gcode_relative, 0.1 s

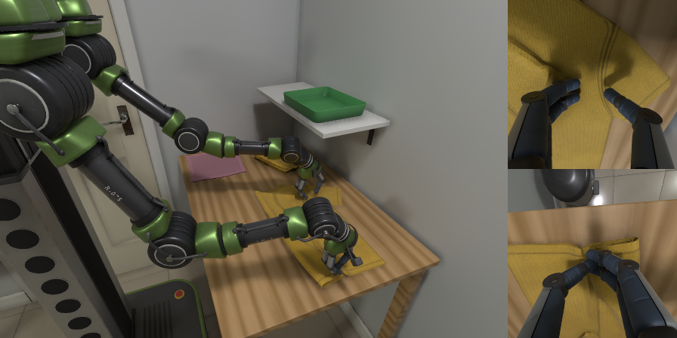R 641 -345 808, 5 0 -100, -100 -3 -5, 0, tips 0 0 143, 12 0 145, -12 0 145. L 750 -4 810, 12 0 -99, 99 -1 12, 34, tips 0 26 146, 12 -26 147, -12 -25 147. Base. Camera 269 -746 1457, 27 81 -52, 94 -33 -3

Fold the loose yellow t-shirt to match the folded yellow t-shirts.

T1 G91 G1 X-2.1 Y0.6 Z4.3
